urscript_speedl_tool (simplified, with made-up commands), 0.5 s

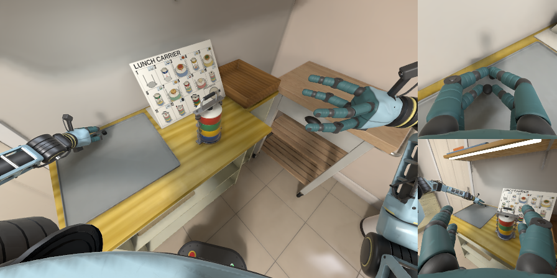R 228 213 274, -95 7 32, 32 3 95, 112, tips 19 -66 131, 19 66 131, -19 66 131, -19 -66 131. L -503 513 445, -8 59 81, 100 0 9, 0, tips 19 9 129, 19 -5 128, -19 -14 130, -19 15 130. Base. Camera 567, 0 78 62, 100 0 0

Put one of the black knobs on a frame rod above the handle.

right: speedl(in_tool([0.000, 0.000, -0.001, 0.00, 0.00, 0.00]), a=5)
right: rq_move(0)
right: set_thumb([0.000, 0.000, 0.000])
right: set_index([0.000, 0.000, 0.000])
right: set_middle([0.000, 0.000, 0.000])
right: set_ring([0.000, 0.000, 0.000])
left: speedl(in_tool([0.060, 0.224, -0.069, -0.37, 0.00, 0.25]), a=5)
left: rq_move(255)
left: set_thumb([0.000, 0.002, 0.001])
left: set_index([0.000, 0.001, 0.000])
left: set_middle([0.000, -0.002, 0.001])
left: set_ring([0.000, 0.002, 0.000])
set_base([0.000, 0.000, 0.000])
